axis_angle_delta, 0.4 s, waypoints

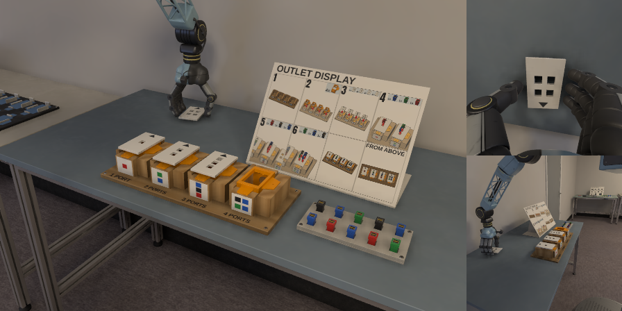R 844 285 26, 0 0 -100, -44 90 0, 84, tips 0 -54 176, 30 53 178, 0 53 178, -30 53 178. Camera -120 -791 577, 66 60 -46, 68 -74 1

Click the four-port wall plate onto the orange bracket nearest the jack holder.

gripper: 6.8; thumb: 0.0 0.8 0.0; index: 0.0 -0.8 0.0; middle: 0.0 -0.8 0.0; ring: 0.0 -0.8 0.0
